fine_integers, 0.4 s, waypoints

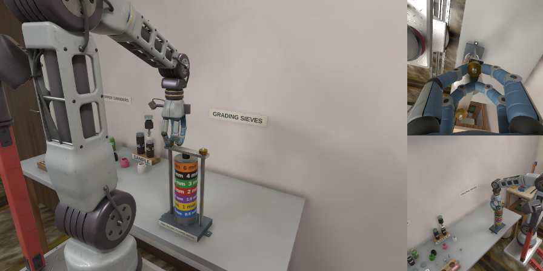R 611 35 320, 0 0 -100, 96 28 0, 19, tips 18 -18 146, 18 16 146, -18 4 142, -18 -5 142. Base. Camera 6 -414 599, 83 46 -32, 49 -87 3
61140,3452,32024,18789,25164,45,1884,1768,-1847,14598,1842,1637,14572,-1842,430,14181,-1842,-525,14180,0,0,0

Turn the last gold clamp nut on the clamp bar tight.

59911,3562,32122,26047,17577,31,418,1819,1401,12822,1842,-2578,11777,-1842,-2547,12006,-1842,2550,11994,-1,16,6
